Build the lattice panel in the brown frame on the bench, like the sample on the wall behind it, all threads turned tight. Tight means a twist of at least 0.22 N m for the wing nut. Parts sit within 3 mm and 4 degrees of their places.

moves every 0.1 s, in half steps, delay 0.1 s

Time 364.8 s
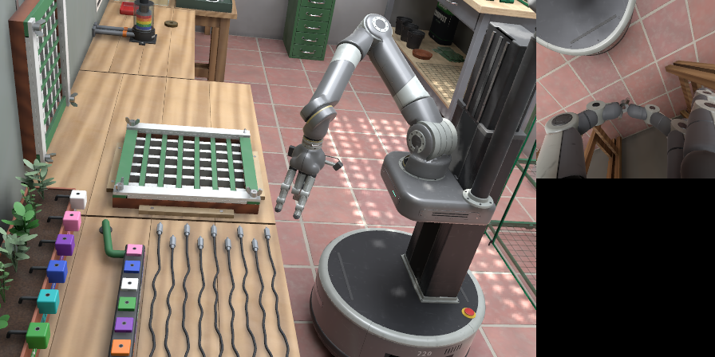C532 R557744614498600496460496409009t500481658i530615665m500513660r470608669e601638698

R503458501e500458500
R500454500e500456500
R500458500e497458499
R500458500e497458499
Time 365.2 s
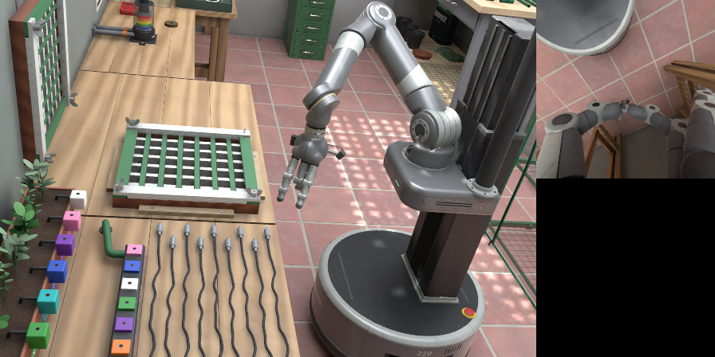C532 R557735615498600496460496409009t500481658i530615665m500513660r470608669e601629698

R500456500e499456498
R500454500e501456497
R500458500e499458498
R500458500e499458498
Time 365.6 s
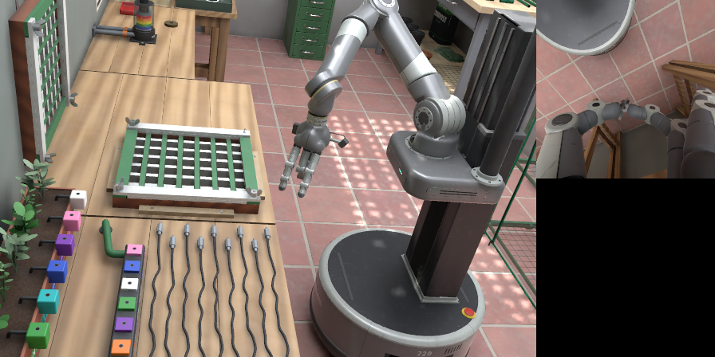C532 R557725615498600496460496409009t500481658i530615665m500513660r470608669e601619698

R500460500e497460499
R500458500e500460500
R500460500e499460498
R500460500e499460498
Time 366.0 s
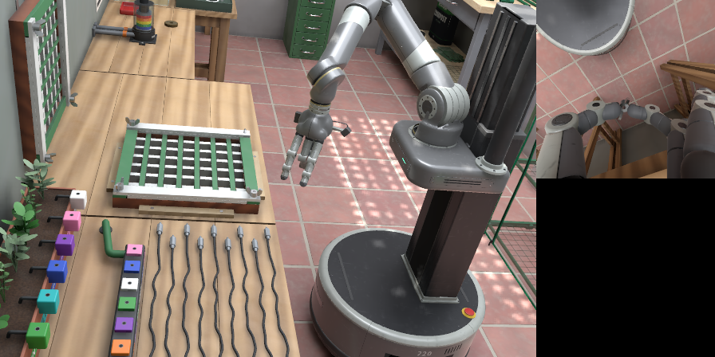C532 R557716615498600496460496409009t500481658i530615665m500513660r470608669e601610698

R500458500e500460500
R500458500e500460500
R500460500e499460498
R500462500e499460498
